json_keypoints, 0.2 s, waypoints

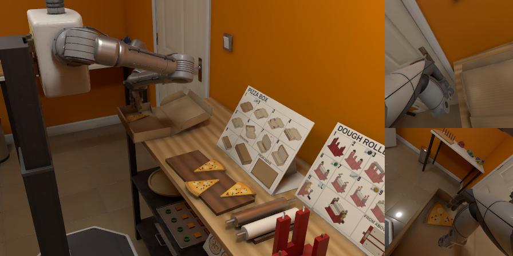R 390 212 73, -2 -7 -100, 6 100 -7, 80, tips 11 3 134, 26 99 136, 7 99 136, -11 44 71. L 580 328 146, 8 -16 -98, -96 -26 -4, 0, tips 22 -47 87, 18 -52 135, 7 -48 81, -11 -43 71. Base. Camera -99 -1467 810, 39 81 -44, 90 -43 0
{"right": {"points": [392.8, 221.1, 192.3, 387.2, 162.6, 76.3, 393.0, 262.4, 69.0], "thumb": [10.8, 3.0, 134.0], "index": [25.6, 99.4, 135.9], "middle": [7.0, 99.4, 135.7], "ring": [-10.6, 43.6, 71.3]}, "left": {"points": [569.7, 348.1, 264.1, 570.1, 325.6, 145.8, 589.4, 330.9, 146.5], "thumb": [22.5, -47.5, 86.7], "index": [18.5, -52.2, 134.7], "middle": [6.6, -47.5, 80.7], "ring": [-10.8, -43.2, 71.2]}, "base": [0.0, 0.0, 0.000]}

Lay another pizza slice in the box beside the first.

{"right": {"points": [416.2, 180.6, 200.1, 407.3, 109.8, 90.3, 410.1, 213.1, 73.4], "thumb": [10.5, 0.6, 134.0], "index": [25.5, 101.4, 135.9], "middle": [7.0, 101.9, 135.6], "ring": [-10.6, 43.0, 71.3]}, "left": {"points": [569.9, 347.5, 264.3, 570.2, 325.3, 146.0, 589.5, 330.6, 146.7], "thumb": [22.7, -47.9, 86.3], "index": [18.0, -52.0, 134.6], "middle": [6.3, -46.8, 80.1], "ring": [-11.1, -43.2, 71.1]}}
